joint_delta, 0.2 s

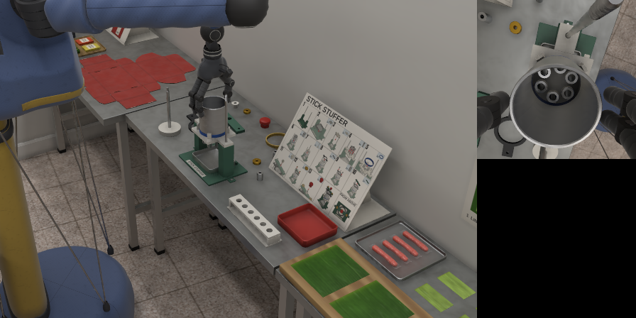R joints 103 44 -116 128 -71 -4 -26, 578 -211 246, 0 0 -100, -96 -30 0, 107, tips 0 -65 177, 15 64 178, -15 64 178. Torso joints 818. Base. Camera -200 -2009 1330, 36 75 -56, 90 -43 1

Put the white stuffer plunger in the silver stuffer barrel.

R512503508507491514506501t500500500i500501500m500501500 B500500500
